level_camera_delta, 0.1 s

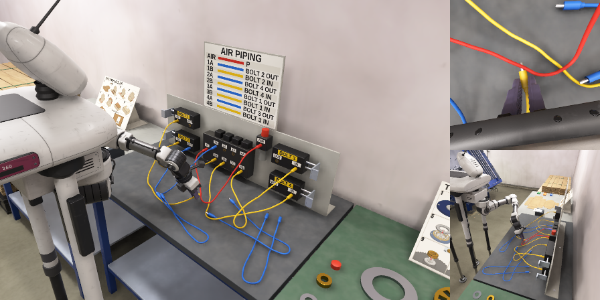R -98 816 1157, 30 91 29, 69 0 -73, 12. Base. Camera 1705, 2 46 89, 100 -4 0

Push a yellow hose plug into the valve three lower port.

R497460495500498500488 B500500500
